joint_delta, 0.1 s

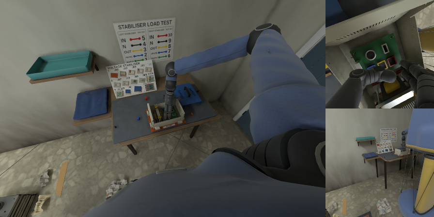R joints 93 44 -118 112 -65 2 2, 624 -230 850, -16 8 -98, -88 44 17, 24, tips 0 21 139, 15 64 179, -15 72 177. Torso joints 782. Base. Head -17 53. Camera 128 -29 1589, 58 -17 -80, -29 -96 0

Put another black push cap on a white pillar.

R499500499500501498499499t500500500i500501500m500498500 B500500500 E500500
